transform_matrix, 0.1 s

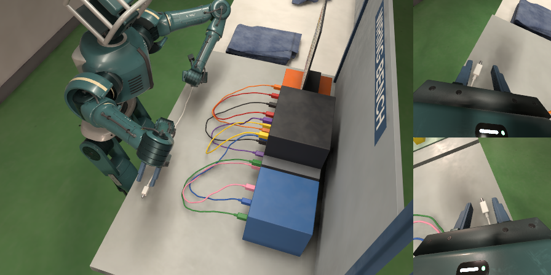R 242 -289 57, -8 -78 -62, -99 10 -1, 44. L 230 328 62, -19 77 -61, 97 23 0, 43. Base. Camera 643 -926 1166, -17 62 -76, 95 30 3
right matrix: -0.071 -0.995 -0.076 0.242 -0.613 0.104 -0.784 -0.289 0.787 -0.009 -0.617 0.057; gripper: 0.044
left matrix: -0.139 0.973 -0.185 0.230 0.591 0.232 0.773 0.328 0.795 -0.002 -0.607 0.062; gripper: 0.043
base: 0.000 0.000 0.000

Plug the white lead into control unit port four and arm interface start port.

right matrix: -0.069 -0.995 -0.074 0.241 -0.613 0.101 -0.783 -0.289 0.787 -0.009 -0.617 0.057; gripper: 0.033
left matrix: -0.139 0.973 -0.184 0.230 0.591 0.231 0.773 0.328 0.794 -0.002 -0.607 0.062; gripper: 0.038
